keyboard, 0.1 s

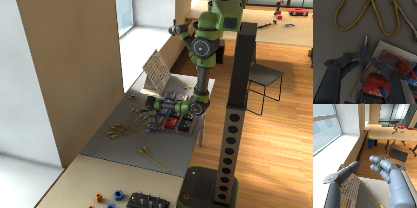R 143 804 2348, 15 35 93, 99 -9 -12, 24, tips 0 -21 145, 12 20 147, -12 20 147. L -52 1248 1655, -1 100 -1, 2 1 100, 23, tips 0 21 145, 12 -19 146, -12 -20 146. Base. Camera 1313, -1 55 84, 100 2 0

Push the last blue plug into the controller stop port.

L> f3 x1
